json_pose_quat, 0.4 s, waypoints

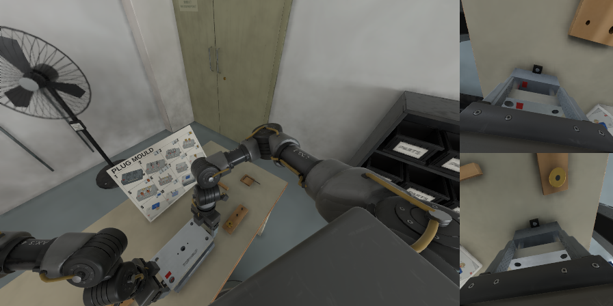R 387 -56 82, -9 18 -98, -91 -41 1, 88. L 301 138 82, 9 -18 -98, 91 41 0, 88. Base. Camera 125 -37 732, 64 -33 -69, -45 -89 0
{"right": {"position": [0.387, -0.056, 0.082], "rotation": [0.051, -0.834, 0.542, 0.086], "gripper": 0.088}, "left": {"position": [0.301, 0.138, 0.082], "rotation": [0.085, 0.541, 0.835, -0.053], "gripper": 0.088}, "base": [0.000, 0.000, 0.000]}

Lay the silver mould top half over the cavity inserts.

{"right": {"position": [0.382, -0.042, 0.081], "rotation": [0.066, -0.837, 0.533, 0.101]}, "left": {"position": [0.304, 0.127, 0.082], "rotation": [0.105, 0.532, 0.838, -0.063]}}
